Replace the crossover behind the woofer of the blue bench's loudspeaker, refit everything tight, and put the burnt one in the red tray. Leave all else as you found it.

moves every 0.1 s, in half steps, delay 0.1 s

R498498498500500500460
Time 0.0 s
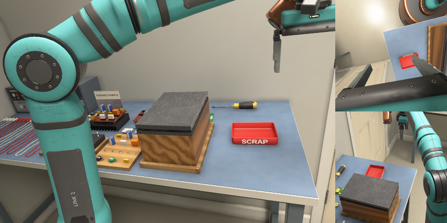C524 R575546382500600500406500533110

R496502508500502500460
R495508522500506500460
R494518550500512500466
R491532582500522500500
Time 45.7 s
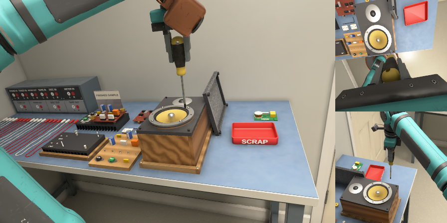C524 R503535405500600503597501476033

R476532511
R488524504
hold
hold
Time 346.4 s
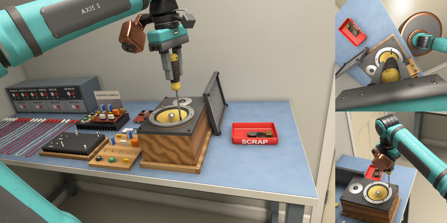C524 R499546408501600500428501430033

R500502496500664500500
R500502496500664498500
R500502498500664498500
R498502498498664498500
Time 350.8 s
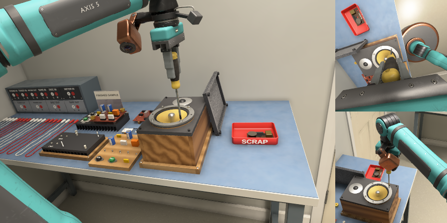C524 R499545408500600501468501405033

hold
R498504498500494500500
hold
hold
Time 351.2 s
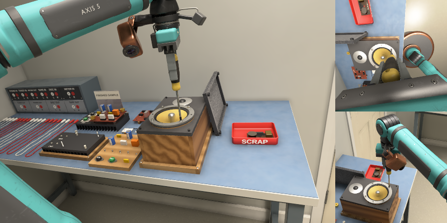C524 R499546408500600501488501401033

R500502498500508500500
R500502498500546500500
R500502498500592500500
R500502498500630500500
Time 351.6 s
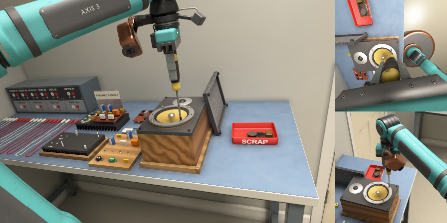C524 R499546408501600501472501404033

R500502498500650500500
R500502498500658500500
R500502498500662500500
R500502498500664500500
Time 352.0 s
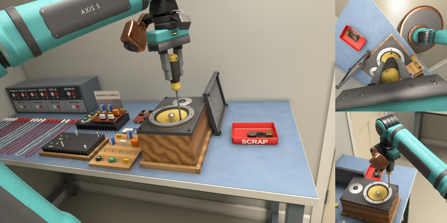C524 R499546408501600500419501441033

R500502498500664500500
R500502498500664500500
R500502498500664500500
R500502496500664500500
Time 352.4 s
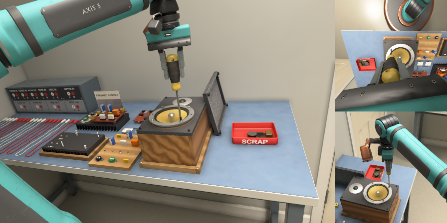C524 R499546408500600500405500530033

R500502496498664500500
R498502498498664498500
R498502498498664498500
R498502498498664498500
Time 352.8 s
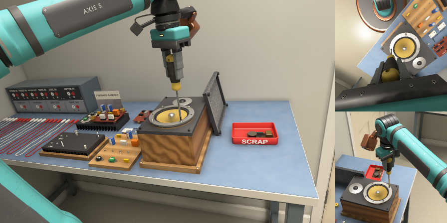C524 R499546408499600500449500586033

R498502496498664500500
R500502498498664500500
R500502498498664500500
R500502498498664500500
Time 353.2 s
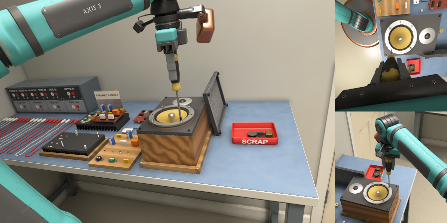C524 R499546408499600500529500596033

R498502498498664500500
R498502498498664500500
R498502498498664500500
R500502498498658500500
